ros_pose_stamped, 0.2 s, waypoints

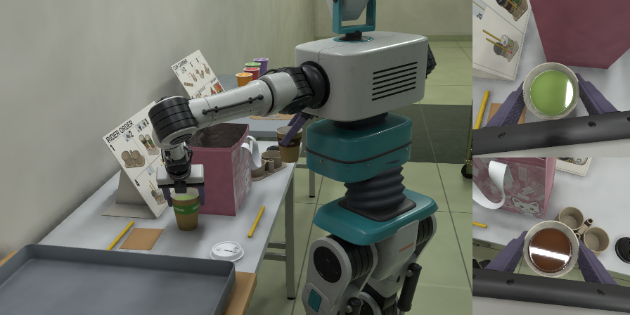R 440 -89 167, 41 42 -81, 72 -70 0, 85. L 403 342 80, 47 -35 -81, -59 -81 0, 84. Base. Camera -882 1075 775, 76 -55 -36, -60 -80 -5
right_pose: {position: {x: 0.4405, y: -0.0892, z: 0.1667}, orientation: {x: -0.876, y: -0.370, z: -0.285, w: 0.120}}
right_gripper: {position: 0.0845}
left_pose: {position: {x: 0.4033, y: 0.3419, z: 0.0802}, orientation: {x: 0.904, y: -0.296, z: 0.292, w: 0.096}}
left_gripper: {position: 0.0845}
base: {forward: 0.0000, left: 0.0000, turn_left: 0.000}

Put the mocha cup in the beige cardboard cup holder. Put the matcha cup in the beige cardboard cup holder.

right_pose: {position: {x: 0.4405, y: -0.0894, z: 0.1677}, orientation: {x: -0.876, y: -0.370, z: -0.286, w: 0.120}}
right_gripper: {position: 0.0808}
left_pose: {position: {x: 0.4033, y: 0.3419, z: 0.0803}, orientation: {x: 0.904, y: -0.297, z: 0.293, w: 0.096}}
left_gripper: {position: 0.0816}
base: {forward: -0.0001, left: 0.0000, turn_left: 0.000}
